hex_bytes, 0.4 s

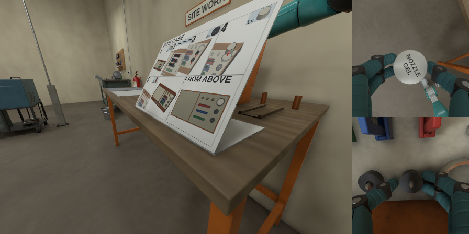R 236 94 567, -1 100 -1, 83 2 56, 37, tips 0 -28 145, 12 26 146, -12 26 146. L -372 -122 143, -6 93 36, 98 -1 18, 44, tips 0 32 146, 12 -29 146, -12 -30 146. Base. Head -34 18. Camera 120, 0 31 95, 100 0 0

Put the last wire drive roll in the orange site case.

7FC7E851F8038167FFB1B8007F4801800800800800800800800800800800800800C40800800800800800800800800800800800800800800
